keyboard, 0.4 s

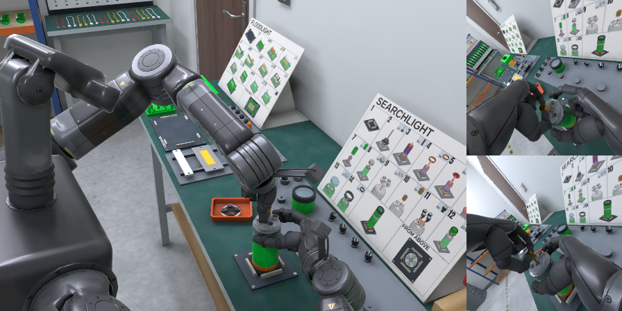R 71 618 710, -81 26 53, 55 0 83, 67, tips 15 6 124, 24 88 125, 6 88 125, -10 40 66, -21 39 59. L 63 589 716, 0 100 0, -16 0 -99, 4, tips 17 -33 106, 19 -59 108, 6 -45 63, -11 -43 56, -22 -42 51. Base. Camera 1533, 0 53 85, 100 0 0

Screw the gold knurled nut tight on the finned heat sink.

L> d3 r1 s1 x4
